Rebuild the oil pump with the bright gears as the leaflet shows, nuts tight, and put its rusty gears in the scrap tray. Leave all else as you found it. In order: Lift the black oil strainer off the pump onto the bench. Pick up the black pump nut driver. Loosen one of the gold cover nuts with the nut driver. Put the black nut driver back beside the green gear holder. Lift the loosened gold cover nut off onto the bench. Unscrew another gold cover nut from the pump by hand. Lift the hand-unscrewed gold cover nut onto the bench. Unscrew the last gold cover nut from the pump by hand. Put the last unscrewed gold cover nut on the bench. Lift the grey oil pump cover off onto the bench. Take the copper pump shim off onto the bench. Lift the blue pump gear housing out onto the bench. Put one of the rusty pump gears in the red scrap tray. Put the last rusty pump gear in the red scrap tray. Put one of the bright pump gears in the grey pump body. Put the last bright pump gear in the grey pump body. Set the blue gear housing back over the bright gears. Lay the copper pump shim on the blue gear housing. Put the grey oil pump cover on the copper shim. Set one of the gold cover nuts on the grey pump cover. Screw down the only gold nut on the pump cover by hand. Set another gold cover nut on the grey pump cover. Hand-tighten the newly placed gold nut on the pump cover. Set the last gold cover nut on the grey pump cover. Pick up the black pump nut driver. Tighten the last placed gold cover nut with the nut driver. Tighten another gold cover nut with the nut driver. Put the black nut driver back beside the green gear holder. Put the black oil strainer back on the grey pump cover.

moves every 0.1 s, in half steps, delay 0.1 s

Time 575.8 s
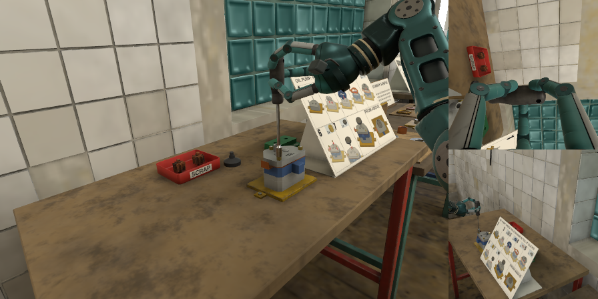C520 R528515400420507560531419551030t500480649i517510649m474515651e576537322

R499504498500514500500t498511495i472498486m542482470
R496506498500526500500t498511495i472498486m542482470
R494506499500538500500t498511495i472498486m542482470
R492506498499548498500t498511495i471498486m542482470
R493506500497556499500t498511495i471498486m542482470
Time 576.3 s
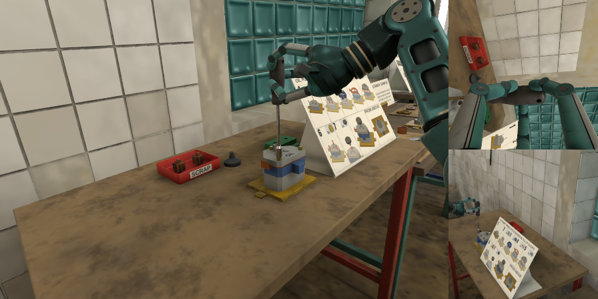C520 R527515400438507578542419541030t500480649i517510649m474515651e574539312

R493506500497558499500t498511495i471498486m542482470
R494506502498560501500t498511495i471498486m542482470
R494506502500560500500t498511495i471498486m542482470
R492506503500560500500t498511495i471498486m542482470
R492506503498558501500t498511495i471498486m542482470
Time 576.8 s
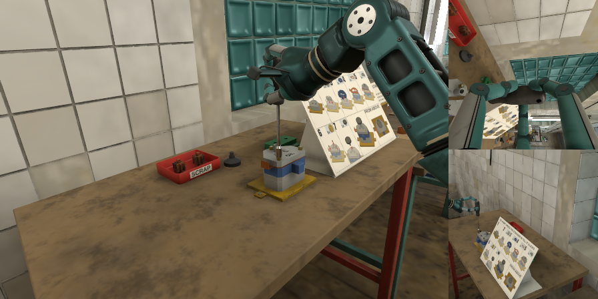C520 R527516401484507598557419515030t500480649i517510649m474515651e571540304

R495504503498546501500t498511495i471498486m542482470
R498498501501524502500t498511495i472498486m542482470
Rt498511495i472498486m542482470
R501498497t498511495i472498486m542482470
Rt498511495i472498486m542482470
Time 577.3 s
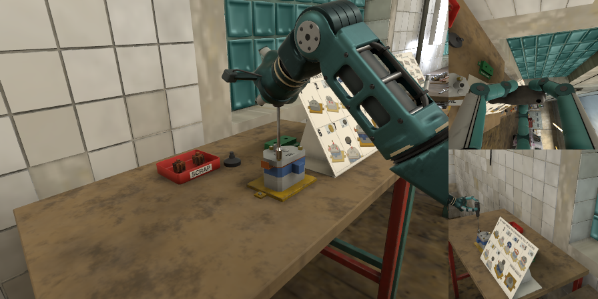C520 R527516401505507600559419503030t500480649i517510649m474515651e568540306

R497500502500514500500t498511495i472498486m542482470
R496504505500536500500t498511495i472498486m542482470
R492504506500552500500t498511495i472498486m542482470
R493504504498558501500t498511495i472498486m542482470
R495502503498548501500t498511495i472498486m542482470
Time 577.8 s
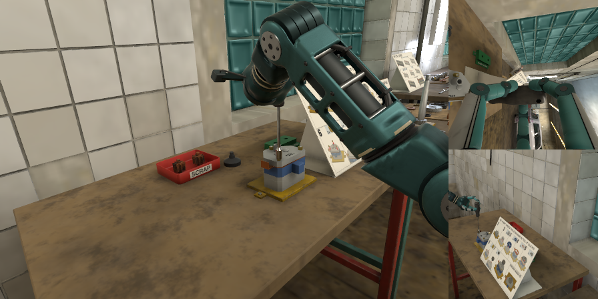C520 R527516402534507594557420485030t500480649i517510649m474515651e558538312

R499502503498528501500t498511495i472498487m542481470
R501502502t498511495i472498487m542481470
Rt498511495i472498487m542481470
Rt498511495i472498487m542481469
R499504503500514500500t498511495i472498487m542481469
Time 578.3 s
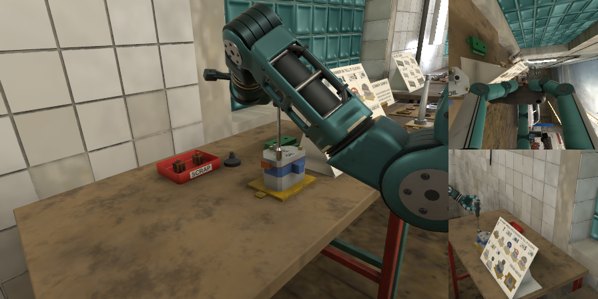C520 R527516402544507589556420479030t500480649i517510649m474515651e554536314

R497504507500536500500t498511495i472498487m542481470
R496504508498554501500t498511495i472498487m542481470
R496504508498560501500t498511495i472498487m542481469
R497502507498550501500t498510495i472498487m543481469
R499502503498528501500t498510495i472498487m543481469
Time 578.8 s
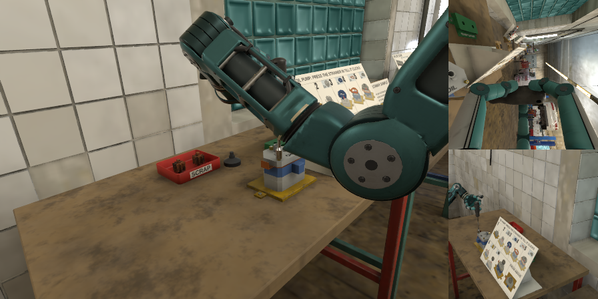C520 R527516403574507567544420459030t500481649i517510648m473515651e540529323

Rt498510495i472499487m543481469
Rt498510496i473499488m543481469
Rt498510496i473499488m543481469
R499504503498518501500t498510496i473499488m543481469
R500504507498544501500t498510496i473499488m543481469
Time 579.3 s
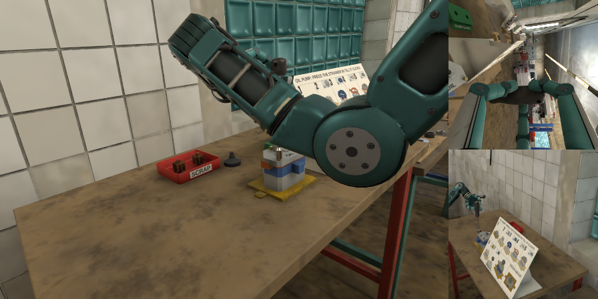C520 R528516403578507562541420457030t500481649i517510648m473515651e537527325

R500502507500550500500t498510496i473499488m543481469
R499502506500532500500t498510496i473499488m543481469
R501502502498512501500t498510495i473499488m543481468
Rt498510496i473499488m543480468
Rt498510496i473499488m543480468
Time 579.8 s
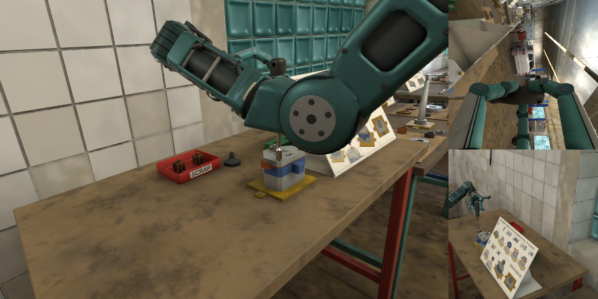C520 R528516403590507544531420449030t500481649i517510648m473516652e531521331

R500502500498496501500t498510496i473499488m543480468
R499502498498484501500t498510495i473499488m543480468
R501502497500478500500t498510495i473499488m543480468
R502500496500480500500t498510495i473499488m543480467
R501496497500486500500t498510496i473499488m542481469
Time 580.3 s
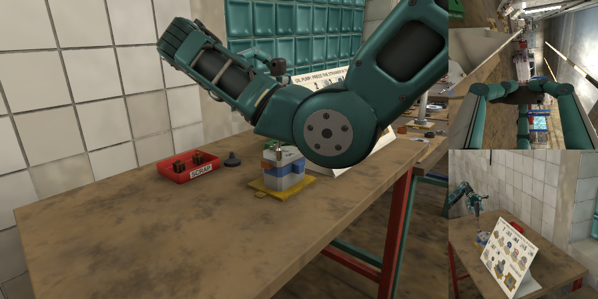C520 R528516403583507555538420454030t500480649i517510649m474515651e535525327

R500494500500490500500t498511495i473499487m542481469
R498490501500492500500t498511495i473499487m542481469
R500488500t498511495i473499488m542481470
R501490497t498511495i473499488m542481470
Rt498511495i473499487m542481469
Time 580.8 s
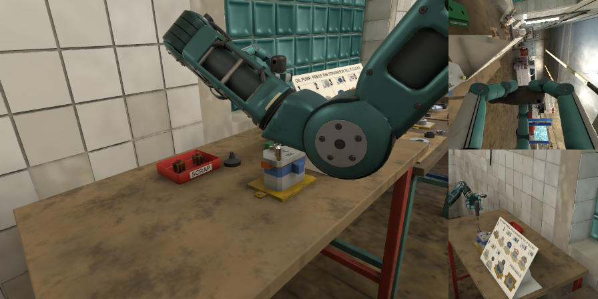C520 R528515403580507560540420456030t500480649i517510649m474515651e536526326

Rt498511495i472499487m542481469
Rt498511495i472499487m542481469
Rt498511495i472499487m542481470
R500494500t498511495i472499487m542481470
R500484500t498511495i472499487m542481470
